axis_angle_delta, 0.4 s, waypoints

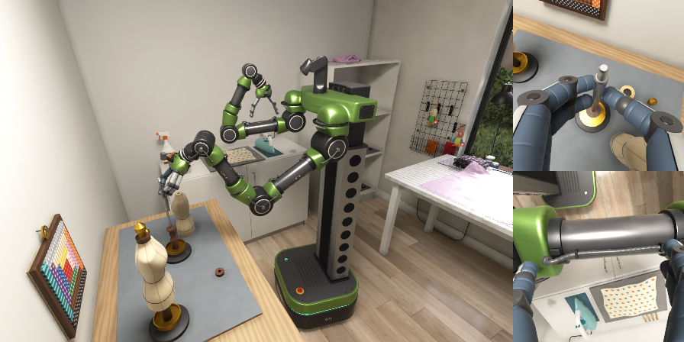R 252 -229 1283, 0 0 -100, 100 0 0, 126, tips 0 -75 146, 12 74 147, -12 74 147. L 765 280 1152, 62 33 -71, 47 -88 0, 7, tips 0 12 144, 12 -11 145, -12 -13 145. Base. Camera 575 1137 1599, -17 -89 -43, -98 21 -5

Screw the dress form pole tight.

right position: 0.0 0.0 0.0; rotation: 1.00 -0.07 -0.03 0.1
left position: 0.2 -0.1 0.1; rotation: 0.01 -0.01 1.00 48.8; gripper: 0.7; thumb: 0.0 -0.1 0.0; index: 0.0 0.0 0.0; middle: 0.0 0.1 0.0
base: 0.0 0.0 0.0
